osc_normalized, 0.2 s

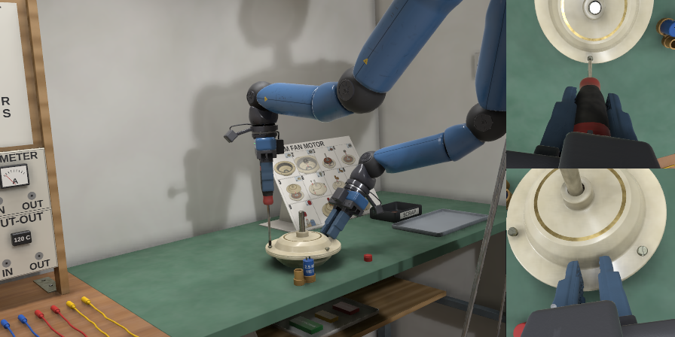R 507 -111 64, 35 58 -74, 86 -51 1, 19. L 612 19 211, 0 0 -100, -57 82 0, 30. Base. Camera -80 1169 438, 53 -84 -14, -85 -53 -6

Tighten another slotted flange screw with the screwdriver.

[0.000, 0.000, 0.000, 0.000, 0.000, 0.000, 0.58, 0.002, 0.009, 0.018, -0.011, 0.000, -0.667, 0.99, 0.000, 0.000, 0.000]
